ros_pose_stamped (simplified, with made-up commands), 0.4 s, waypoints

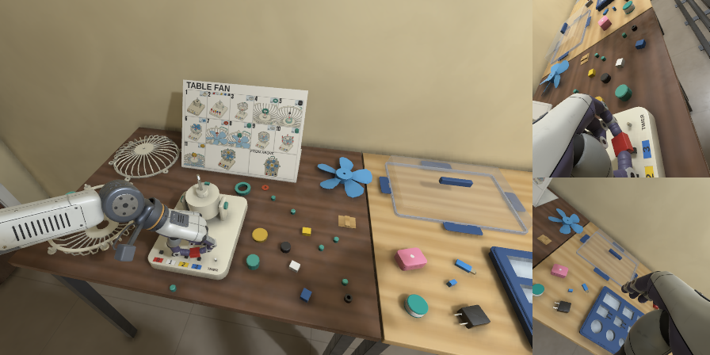R 279 -450 425, 0 0 -100, 100 0 0, 96, tips 15 -12 123, 21 106 124, 4 106 125, -13 107 122, -28 104 102. L 427 240 67, 0 0 -100, -33 94 0, 10, tips 17 -29 107, 18 -63 109, 6 -45 63, -10 -43 56, -22 -41 51. Base. Head 10 44. Camera 131 15 638, 71 13 -69, 17 -98 0
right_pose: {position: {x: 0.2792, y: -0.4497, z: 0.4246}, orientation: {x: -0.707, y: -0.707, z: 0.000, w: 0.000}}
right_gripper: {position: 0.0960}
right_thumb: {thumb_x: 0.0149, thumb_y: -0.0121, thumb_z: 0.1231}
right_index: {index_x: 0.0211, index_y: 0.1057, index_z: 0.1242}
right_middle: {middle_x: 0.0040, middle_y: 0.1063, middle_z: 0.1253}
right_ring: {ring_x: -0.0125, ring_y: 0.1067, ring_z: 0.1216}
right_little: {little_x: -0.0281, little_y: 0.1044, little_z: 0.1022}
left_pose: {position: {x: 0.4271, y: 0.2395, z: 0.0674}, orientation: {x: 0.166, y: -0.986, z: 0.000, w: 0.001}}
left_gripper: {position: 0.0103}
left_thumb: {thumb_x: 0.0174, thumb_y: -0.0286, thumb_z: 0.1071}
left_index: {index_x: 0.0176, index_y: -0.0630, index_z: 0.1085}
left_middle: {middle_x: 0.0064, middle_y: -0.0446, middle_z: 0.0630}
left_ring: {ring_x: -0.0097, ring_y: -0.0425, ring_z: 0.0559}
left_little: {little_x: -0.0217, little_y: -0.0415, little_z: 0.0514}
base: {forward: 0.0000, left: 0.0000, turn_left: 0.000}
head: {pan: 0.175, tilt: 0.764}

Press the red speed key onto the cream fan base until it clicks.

right_pose: {position: {x: 0.2794, y: -0.4500, z: 0.4246}, orientation: {x: -0.707, y: -0.707, z: 0.000, w: 0.000}}
left_pose: {position: {x: 0.4308, y: 0.3057, z: 0.0733}, orientation: {x: 0.451, y: -0.893, z: 0.000, w: 0.001}}
left_gripper: {position: 0.0000}
left_thumb: {thumb_x: 0.0176, thumb_y: -0.0374, thumb_z: 0.1032}
left_index: {index_x: 0.0197, index_y: -0.0523, index_z: 0.1037}
left_middle: {middle_x: 0.0064, middle_y: -0.0447, middle_z: 0.0631}
left_ring: {ring_x: -0.0099, ring_y: -0.0419, ring_z: 0.0561}
left_little: {little_x: -0.0207, little_y: -0.0400, little_z: 0.0525}
